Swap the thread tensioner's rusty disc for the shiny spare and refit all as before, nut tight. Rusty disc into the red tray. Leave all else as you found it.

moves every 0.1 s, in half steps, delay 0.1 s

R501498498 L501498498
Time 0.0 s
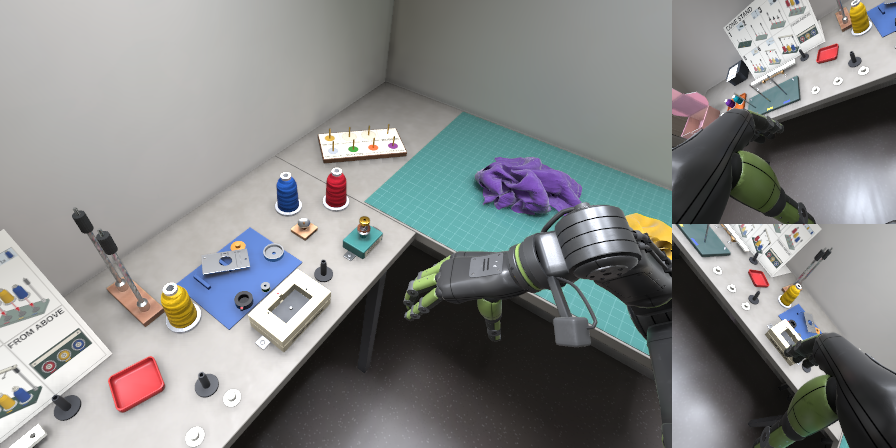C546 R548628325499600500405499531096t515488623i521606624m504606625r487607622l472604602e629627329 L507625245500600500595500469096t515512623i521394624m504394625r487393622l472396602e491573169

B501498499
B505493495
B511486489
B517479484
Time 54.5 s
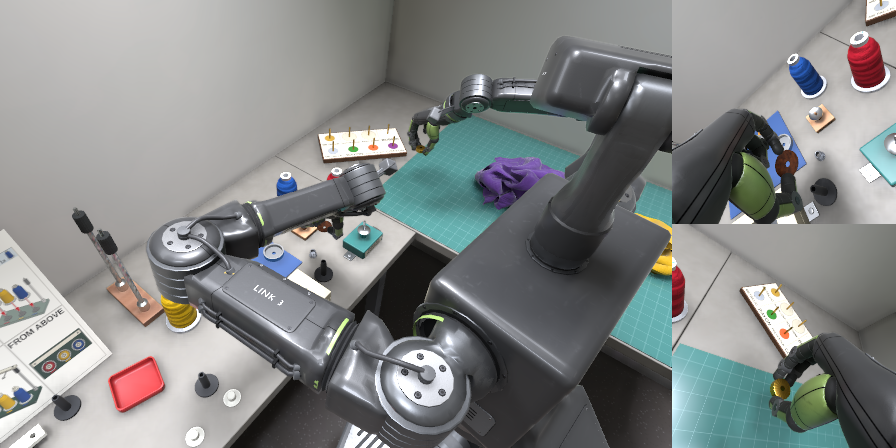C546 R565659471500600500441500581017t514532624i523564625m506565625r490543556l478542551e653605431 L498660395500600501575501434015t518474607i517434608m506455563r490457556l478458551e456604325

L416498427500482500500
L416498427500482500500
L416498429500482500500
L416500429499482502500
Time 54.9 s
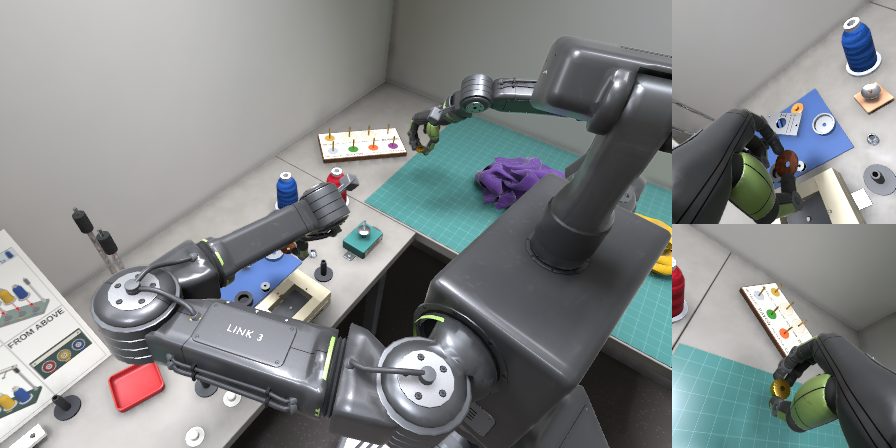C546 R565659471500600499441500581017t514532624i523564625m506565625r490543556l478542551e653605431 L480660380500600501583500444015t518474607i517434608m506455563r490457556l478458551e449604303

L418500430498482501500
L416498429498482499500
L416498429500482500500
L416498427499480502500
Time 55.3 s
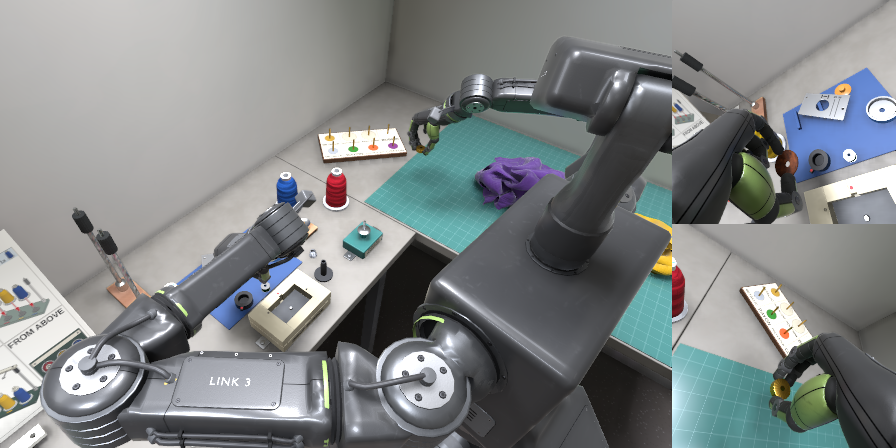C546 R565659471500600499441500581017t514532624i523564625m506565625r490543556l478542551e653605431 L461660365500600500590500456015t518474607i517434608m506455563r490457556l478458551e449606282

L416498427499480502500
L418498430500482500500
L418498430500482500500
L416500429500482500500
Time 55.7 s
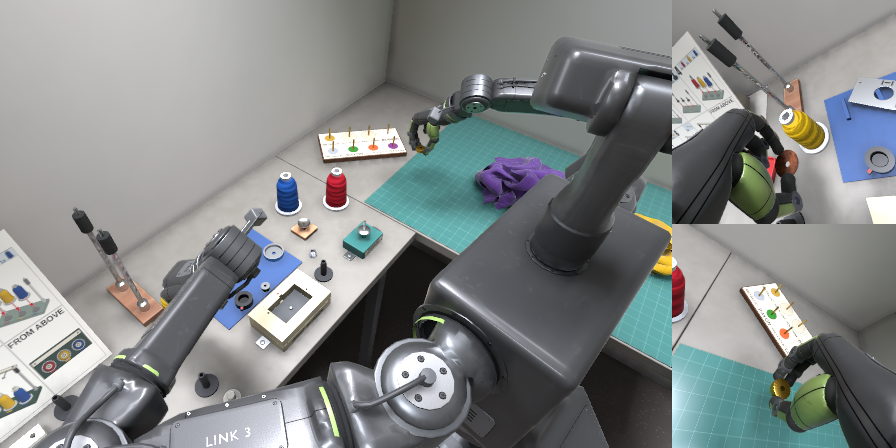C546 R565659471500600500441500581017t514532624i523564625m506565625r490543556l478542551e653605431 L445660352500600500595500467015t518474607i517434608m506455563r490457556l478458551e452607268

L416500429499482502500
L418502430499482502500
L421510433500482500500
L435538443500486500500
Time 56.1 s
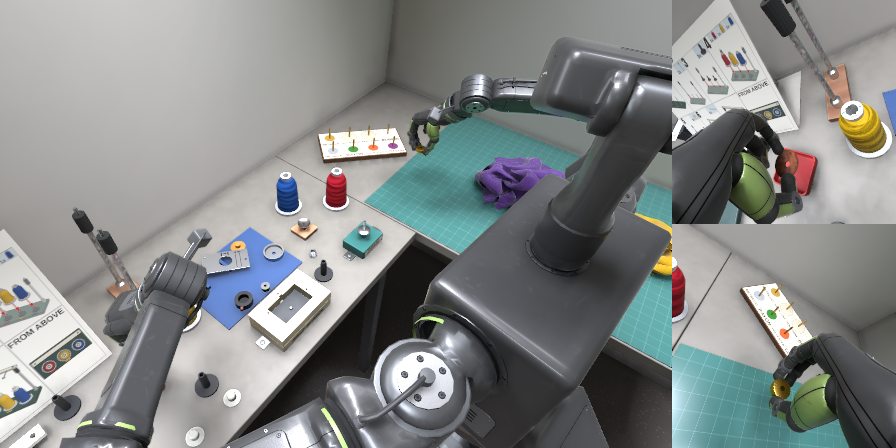C546 R565659471500600500441500581017t514532624i523564625m506565625r490543556l478542551e653605431 L425660336500600500598500482015t518474607i517434608m506455563r490457556l478458551e458609252

L453568458499490502500
L477588479
L493590494
L501572498
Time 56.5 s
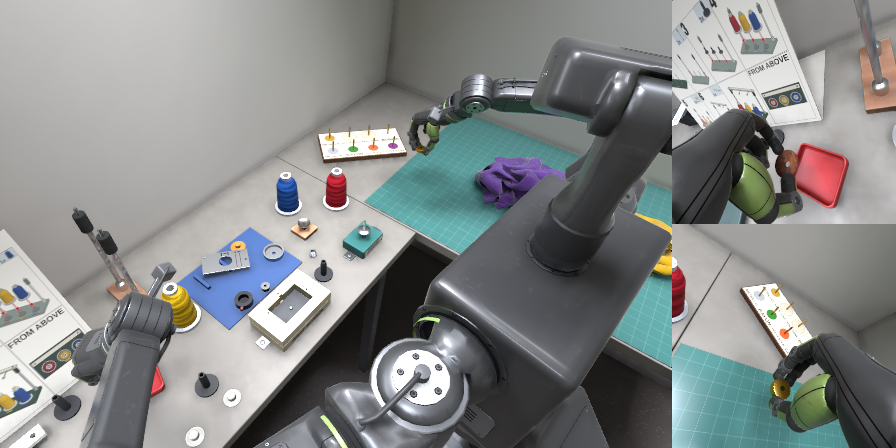C546 R565659471500600500441500581017t514532624i523564625m506565625r490543556l478542551e653605431 L416673328500600500599500488015t518474607i517434608m506455563r490457556l478458551e459611250

L502546499
L502522501t498497498i501507497
Rt502511497 L502506501
hold
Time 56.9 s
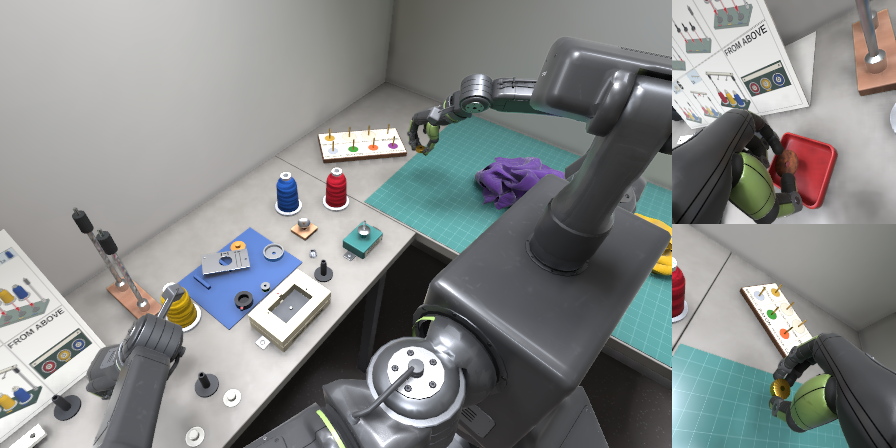C546 R564659471500600500441500581017t514532624i523564625m506565625r490543556l478542551e653605431 L416685328499600500599501488015t517474607i517434608m506455563r490457556l478458551e458613252

hold
L493504502
L486514505500502500500
L486518505e492498512
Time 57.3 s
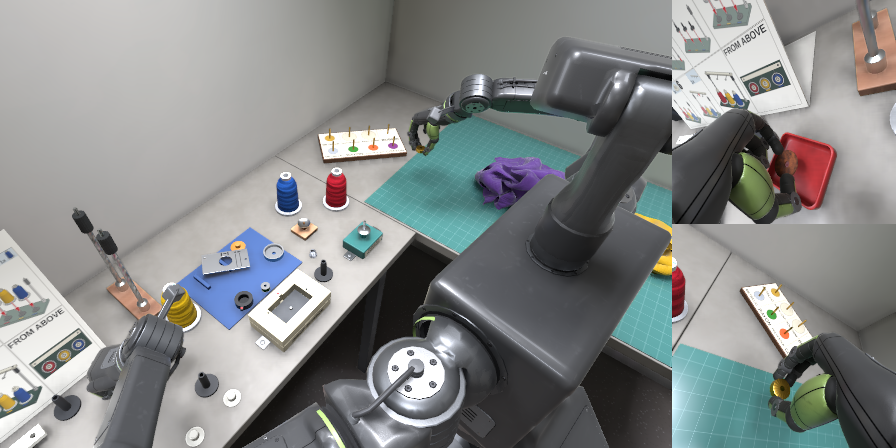C546 R565659471500600500441500581017t515532624i523564625m506564625r490543556l478542551e653605431 L415686329499600500599501488014t517474607i517434608m506455563r490457556l478458551e458614254

L493518502
L498518501
L501520498
L501518498
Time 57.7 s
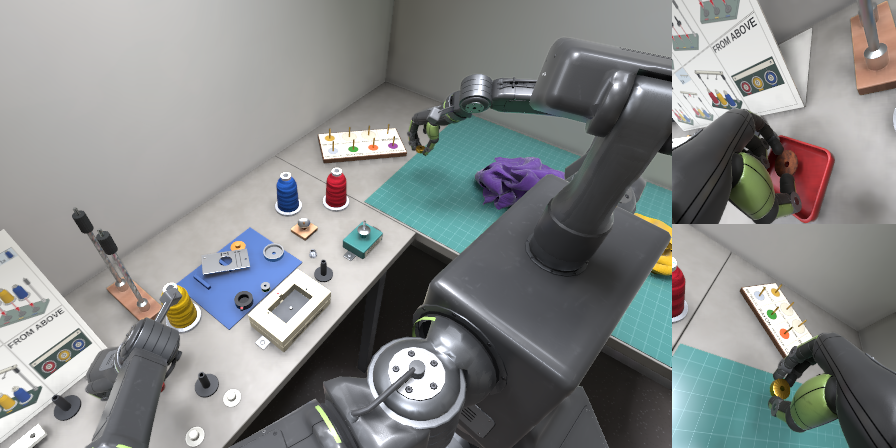C546 R564659471500600500441500581017t515532624i523564625m506564625r490543556l478542551e653606431 L414690330499600500599501487014t517474607i517434608m506455563r490457556l478458551e457614256

L500514500t500498499i501505498
L502508501t500499499i500502499
Lt500501500i500499500
Lt499504500i499497500
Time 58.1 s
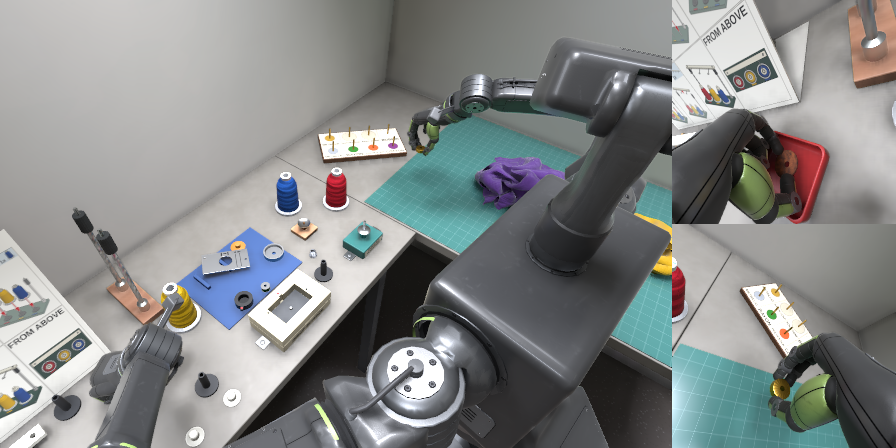C546 R564659471500600500441500581017t515532624i523564625m506564625r490543556l478542551e653606431 L414693330499600500599501487015t517474607i517434608m506455563r490457556l478458551e456615256

Lt499504501i499496500
Rt500511496m500494497 Lt500503500
Lt500502500
Lt500503500
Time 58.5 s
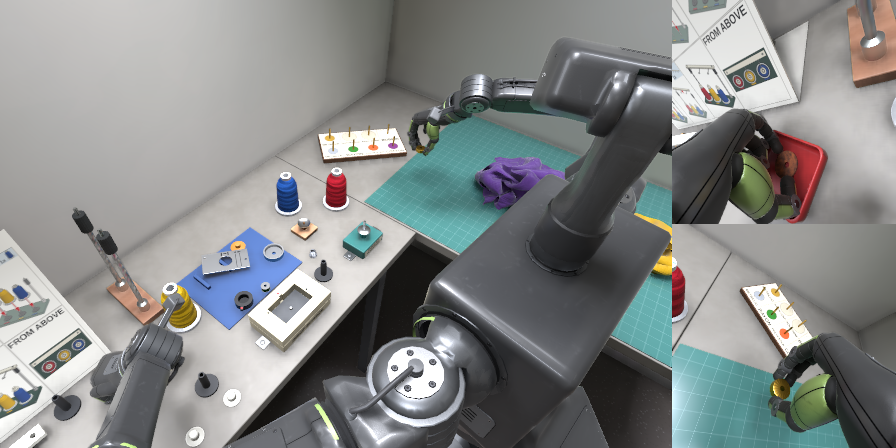C546 R565659471500600500441500581017t515532624i523564625m506564625r490543556l478542551e653606431 L414693330499600500599501487017t516476606i517432608m506455563r490457556l478458551e456615256

Li500497500
Lt499504500i499496500
hold
Lt499505500i499495501
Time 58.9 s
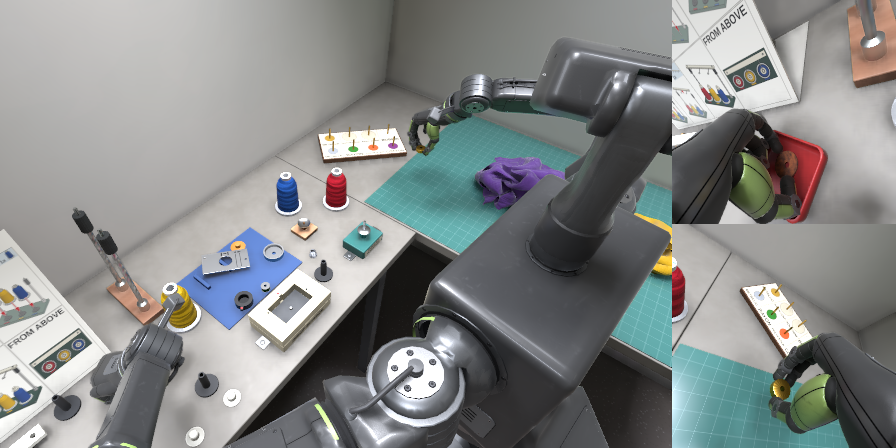C546 R564659471500600500441500581017t515532623i523564625m506564624r490543556l478542551e653606431 L414693330499600500599501487018t516476606i517432607m506455563r490457556l478458551e456615256

Lt500505501
Li499494502
Lt500506501
hold
L502500501t500507502i499494502
Lt500507501i499493501
Rm500496499 Lt500506501i500498500m500502511r500503510l501503509
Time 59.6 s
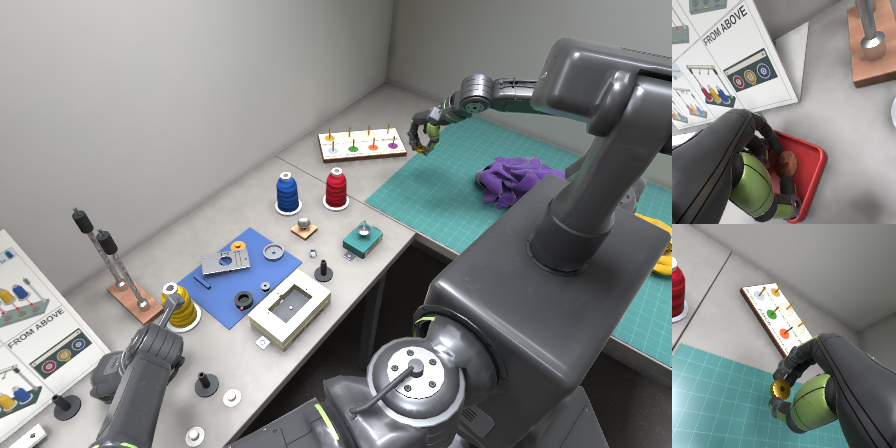C546 R565659471500600500441500581017t515532623i523564625m506564624r490543556l478542551e653606431 L414693330499600500599501487018t516476606i517431608m506455563r490457556l478458551e456615256

Lt500502500i500501499m500502510r500503509l501502508
Lt500499499i500503498m500500504r500501504l501501503
L501494498m500500497r500500497l501499497
L501482498i500501500r500500497l501500497
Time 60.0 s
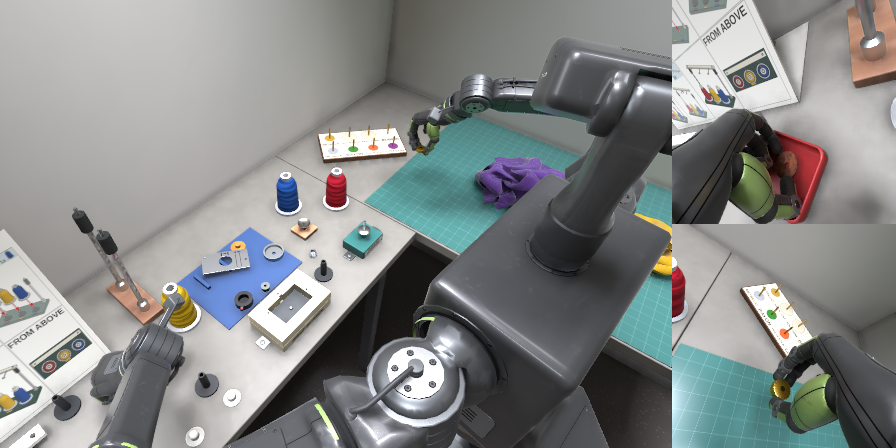C546 R564659471500600500441500581017t514532623i523564625m506564625r490543556l478542551e653606431 L414693330499600500599501487015t516475605i518434606m506456570r490459562l479460556e456615256

L500468500t501501500i500498501m500500497r500500497l500500498
L502460501t500502501i499495501m500500505r500500505l500501505
L501450498t500502501i499496501
L501460498t500501501l500500504
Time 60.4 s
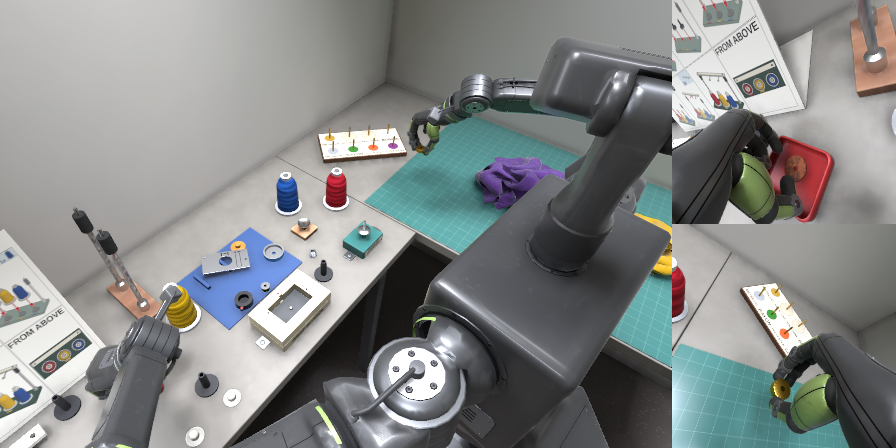C546 R564659471500600500441500581017t514532623i523564625m506564625r490543556l478542551e653606431 L414685330499600500599501487018t517476606i517430607m506457572r490460564l479461559e457613254

hold
hold
L500480500t500503500i500497500
L500456500t500504500i500496500
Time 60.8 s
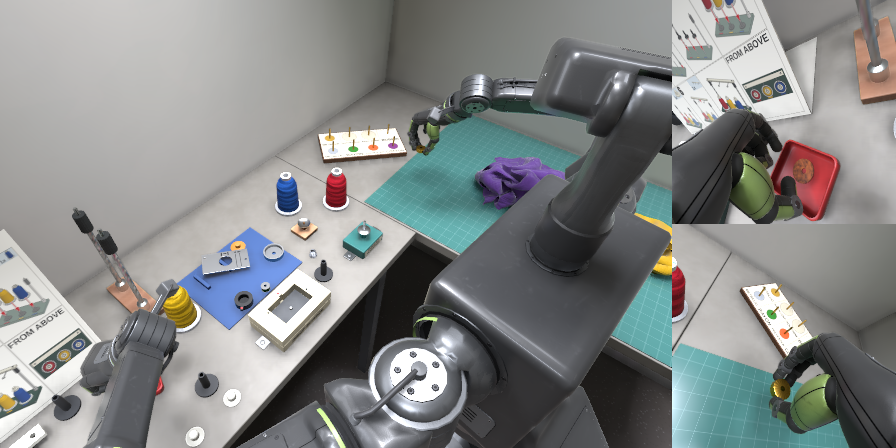C546 R564659471500600500441500581017t514532623i523564625m506564625r490543556l478542551e653606431 L414682330499600500599501487020t517477606i517429608m506457574r490460566l479461560e458612253

L502426501
L510410503
L530412521
L553430539
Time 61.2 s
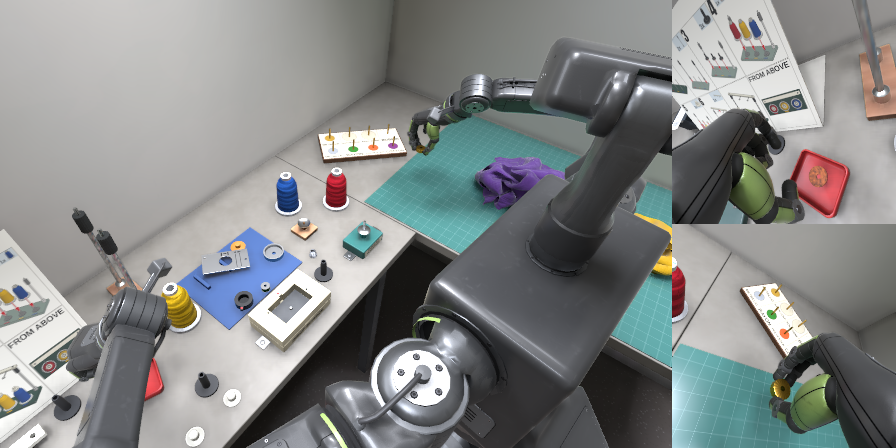C546 R565659471500600500441500581017t514532623i523564625m506564625r490543556l478542551e653606431 L417665331499600500599501487024t517481606i517426608m506457574r490460566l479461560e458610252

L574460555
L584484564
L589496568e472488571
L590498566
